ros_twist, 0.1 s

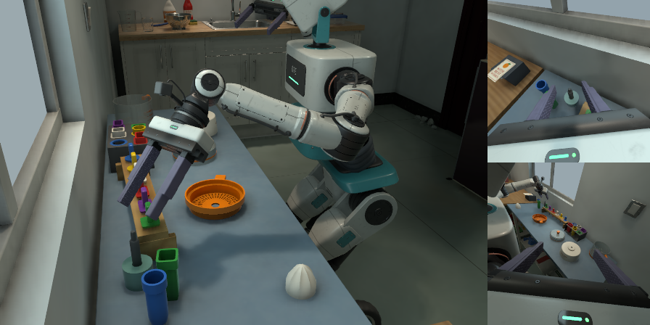R 217 -307 338, 64 64 -42, 74 -67 11, 128. L 618 610 158, 55 50 -66, 67 -74 0, 65. Base. Camera 554 1277 546, -17 -89 -43, -98 19 0

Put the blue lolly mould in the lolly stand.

right_twist: {linear: {x: 0.000, y: 0.000, z: 0.000}, angular: {x: 0.00, y: 0.00, z: 0.00}}
right_gripper: {position: 0.128}
left_twist: {linear: {x: -0.048, y: 0.233, z: 0.003}, angular: {x: -0.02, y: -0.06, z: 0.24}}
left_gripper: {position: 0.065}
cmd_vel: {linear: {x: 0.000, y: 0.000}, angular: {z: 0.00}}
